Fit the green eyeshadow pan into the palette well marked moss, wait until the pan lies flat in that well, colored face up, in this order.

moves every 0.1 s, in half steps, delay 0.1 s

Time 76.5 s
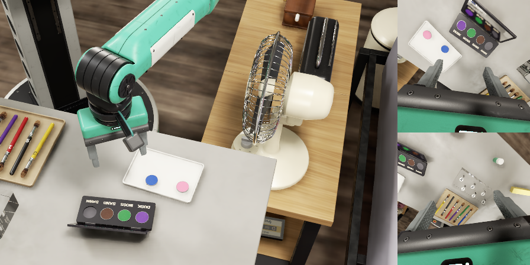C553 R404690377500600500414500449110e324671408 L465716397500600499405500468078e510668480

hold
hold
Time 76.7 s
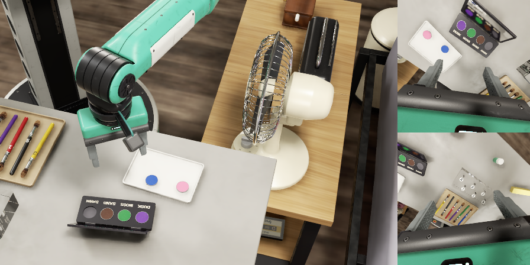C553 R404690377500600500414500449110e324671408 L465716397500600499405500468078e510668480

done
